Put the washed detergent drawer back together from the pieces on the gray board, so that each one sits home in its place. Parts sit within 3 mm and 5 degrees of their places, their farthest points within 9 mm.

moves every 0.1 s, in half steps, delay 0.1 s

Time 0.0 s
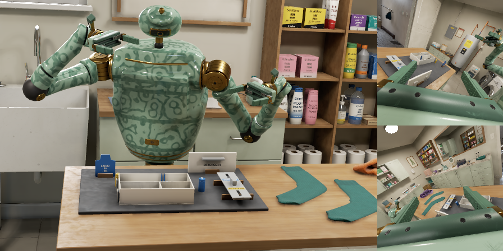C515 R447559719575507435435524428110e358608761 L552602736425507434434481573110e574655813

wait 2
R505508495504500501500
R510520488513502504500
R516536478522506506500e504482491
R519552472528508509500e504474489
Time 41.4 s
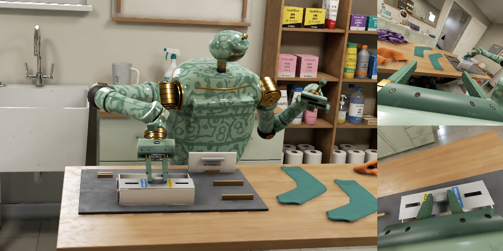C515 R483647628511576436401502485035e428602715 L635621798478507403404481520110e602668877

R501510494494498499500
R502514491492498500500
R502518491489498498500
R500524492
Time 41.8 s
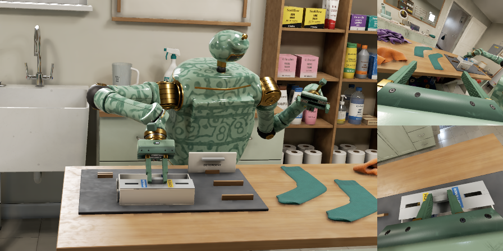C515 R483647628512574433401502485035e427603715 L635621798478507403404480520110e602668877

R501528494498500498500
R501528494500500500500
R501528494
hold
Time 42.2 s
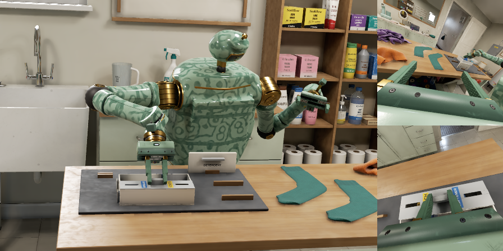C515 R483647628513569429401502484035e425605717 L635621798478507403404481520110e601668877

hold
hold
R500514498504500501500
R498502500500500500523
R498498500
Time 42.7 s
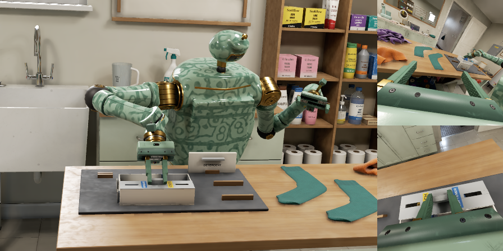C515 R483647628513568428401502485046e425605717 L635621798478507403404480520110e602668877

hold
hold
R500496502
R501476504
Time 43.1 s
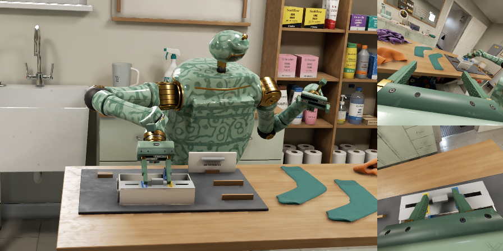C515 R483647628513569428401502484058e425605717 L635621798478507403404480520110e602668877

R504454509500496500482
R518450531500478498500
R532460559500460498500
R542476579498448498500
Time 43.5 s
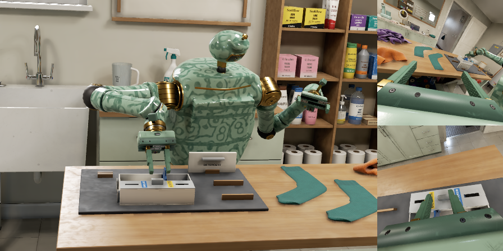C515 R485639632521568430403503474040e423604719 L635621797478507403404480520110e602668877

R546490589497442496500
R549498592497440496500
R547498595499440496500
R548498596499438496500
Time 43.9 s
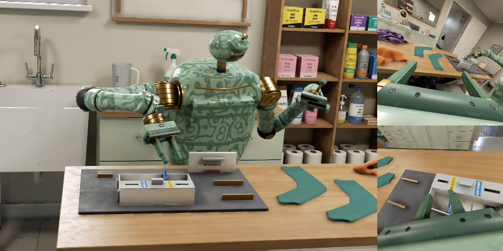C515 R496636653552566445425503434040e414609730 L635621798478507403404480520110e602668877

R548498596499438496500
R546500599499438496500
R545498601497438496500
R543496602497438495500
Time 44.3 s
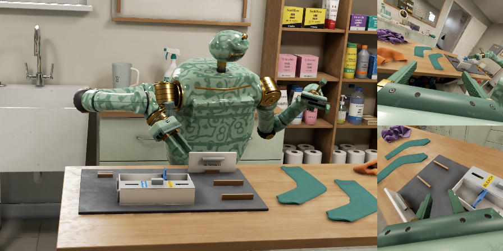C515 R505635671570563467455503411040e412611733 L635621797478507403404480520110e602668877

R542498600499440496500
R540498596499440496500
R534498589499444496500
R527498572499456496500
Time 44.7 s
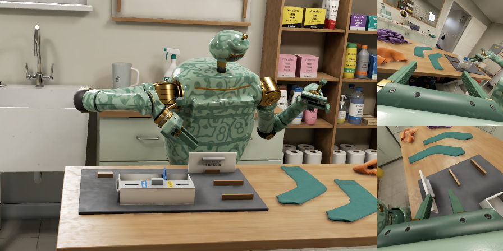C515 R514635693580561501501500400040e412610733 L635621797478507403404480520110e602668877

R519498553500470498500
R509500527500484500500
R504500509
R500500502
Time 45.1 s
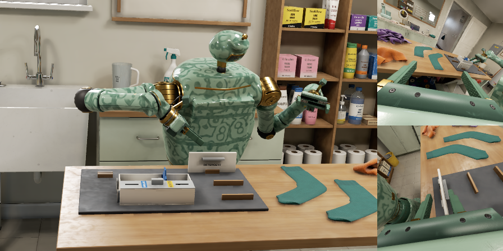C515 R517634700579560511515499401040e413610731 L635621798478507403404480520110e602668877

hold
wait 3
R516514499
R533528500502500500500
R539536500
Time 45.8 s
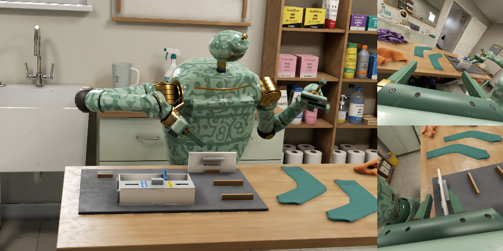C515 R519636700579560512515500401040e414610730 L635621798478507403404480520110e602668877

R535538503
R525532505
R517522505
R509510502
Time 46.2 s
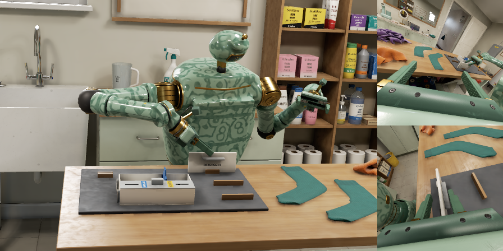C515 R526644700579560512515501401040e418609724 L635621797478508403404480520110e602668877

R504502501
hold
hold
R498500500500500500460
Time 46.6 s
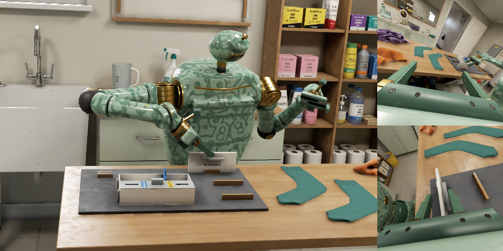C515 R527645700579560512515501401040e419609724 L635621797478507403404480520110e602668877

hold
hold
hold
hold
hold
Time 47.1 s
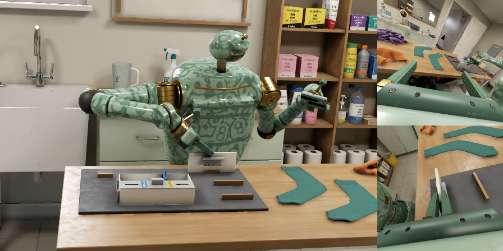C515 R527645700579560512515501401008e419609724 L635621797478507403404480520110e602668877

R500472500
R500442500
R497422496500502500500
R490416492500506500500
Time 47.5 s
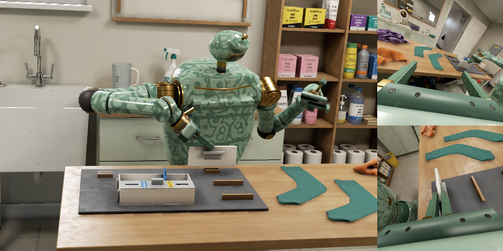C515 R527637700579560512514501401008e419608724 L635621797478507403404480520110e602668877

R473422475500518500500
R454436454500532500500
R434460438500542500500
R422480426500550500500
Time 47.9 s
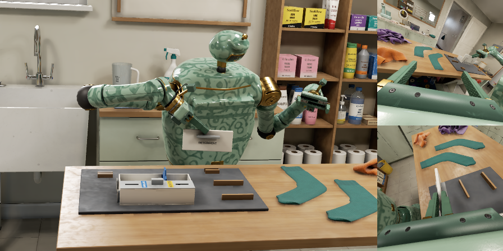C515 R519622693580560499498501400008e416607727 L635621798478507403404480520110e602668877

R417492423500552500500
R415496421500554500500
R415496421500554500500
R411496422498554500500e485516527
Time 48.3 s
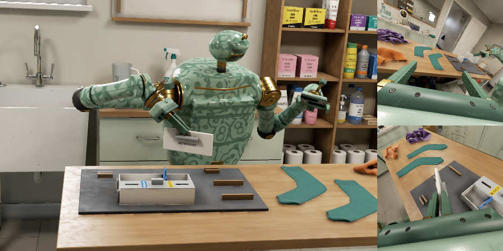C515 R499620675572560467457502410008e409611738 L635621798478507403404480520110e602668877

R411496422498554500500e490514520
R409496420500556500500e493508514
R411494424500554502500e495502507
R410496426498554502500
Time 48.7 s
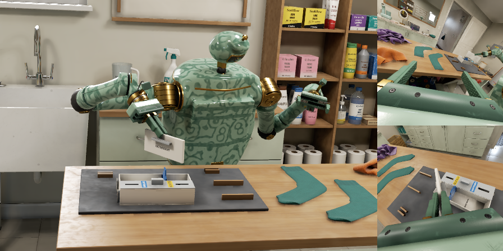C515 R480620659554561442426503433008e408613742 L635621798478507403404481520110e602668877

R410496426498554500500
R407496425498554500500
R408498427500554502500
R415504433500550502500
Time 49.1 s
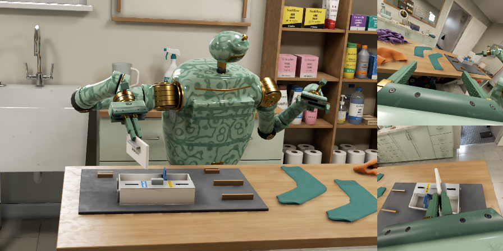C515 R463619646532561428408503462008e408612741 L635621798478507403404480520110e602668877

R437522451498538500500
R459540469498524500500
R481548485
R493544495500504502500
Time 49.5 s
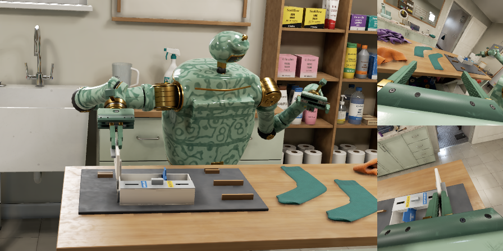C515 R450626636513561422401503485008e409612739 L635621797478507403404480520110e602668877

R500526500
hold
R502500502
hold
hold
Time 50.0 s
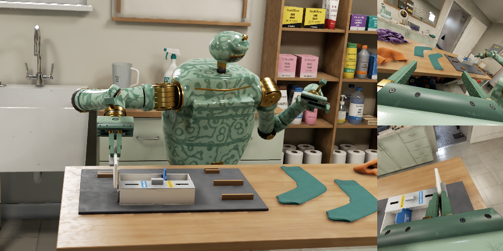C515 R450630636512562422401502486008e409612739 L635621797478507403404480520110e602668877

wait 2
R498508500
R498518498498500498500
R500516500
R502510502
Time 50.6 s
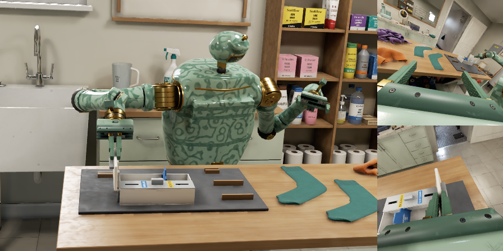C515 R450632636513561422401502486008e409612739 L635621797478507403404480520110e602668877

R502510502
R500512500
R500514500
R500514502
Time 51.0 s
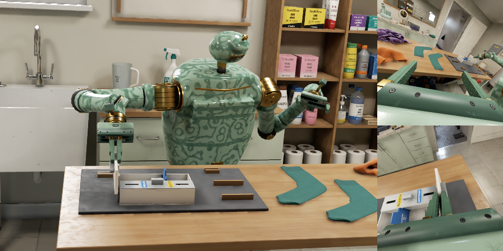C515 R451635636513561421401502486008e409612740 L635621797478507403404480520110e602668877

R500512502
hold
hold
hold
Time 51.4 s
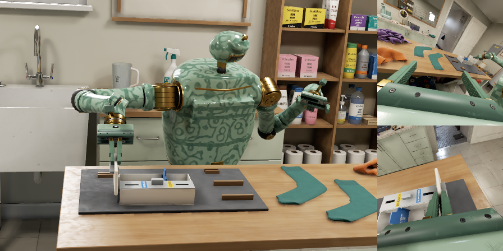C515 R451635636513560421401502486008e408612740 L635621798478507403404480520110e602668877

hold
R500518500
R500528500
R500536498504500501500
R500544498
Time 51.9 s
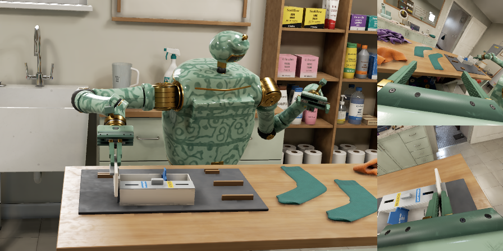C515 R451637636513560421401502486008e408612740 L635621798478507403404480520110e602668877

R500546498
R500546498
R501542496506500501500
R501538496
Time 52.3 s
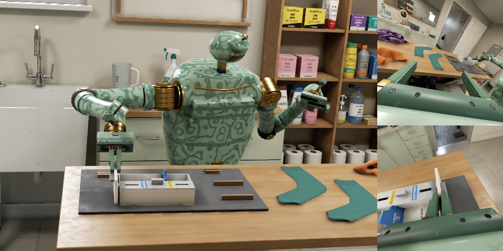C515 R451643636512562422401502486008e409613740 L635621798478507403404480520110e602668877

R501536494504500501500
R503534493504500501500
R503528493504502499500
hold
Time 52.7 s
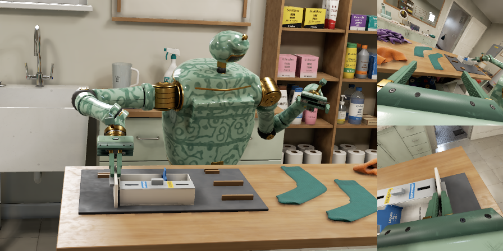C515 R451645636512562423401501486008e409613739 L635621798478507403404480520110e602668877

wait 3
R500512498502500500500
R498500500500500500523
R498496500
hold
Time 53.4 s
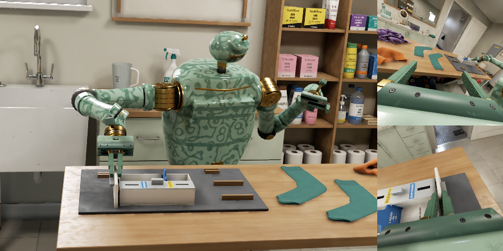C515 R451646635512563423401501486029e409613740 L635621798478508403404480520110e602668877

hold
R500494500
R500472500
R499446504500500500540
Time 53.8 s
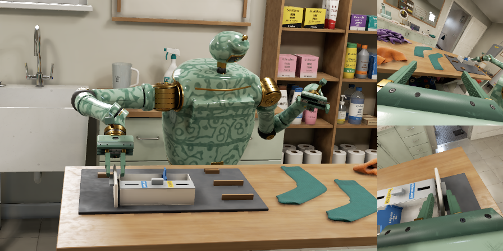C515 R450644635512562423401501486031e409612740 L635621797478507403404480520110e602668877

R498428519500500500540
R495418536500500500540
R492418551500500500539
R489426559e487506529
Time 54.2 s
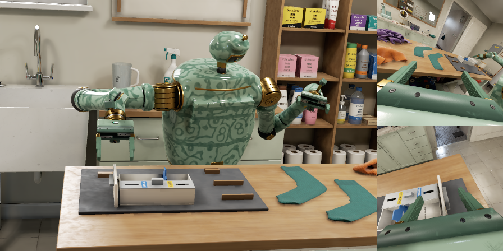C515 R450631639512562423401501486092e408612742 L635621797478507403404480520110e602668877

R490442553e492510522
R493462536
R498482519
R499494506
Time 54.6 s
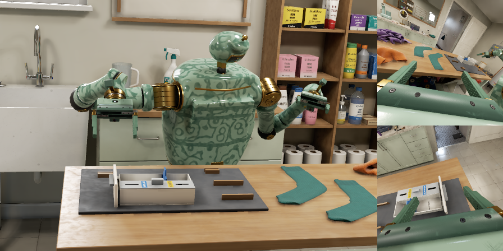C515 R448618650512562423401501486110e406613747 L635621798478507403404480520110e602668877

hold
hold
hold
hold
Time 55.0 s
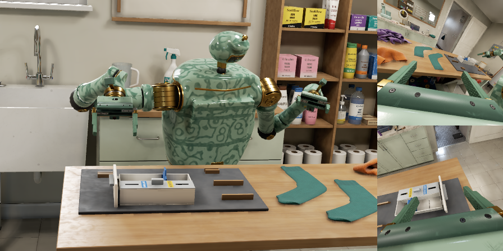C515 R448617650512562423401501486110e406613747 L635621797478507403404480520110e602668877

hold
hold
hold
hold
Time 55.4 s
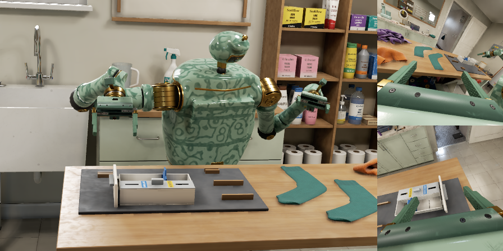C515 R448617650512562423401501486110e406613747 L635621797478507403404480520110e602668877

done
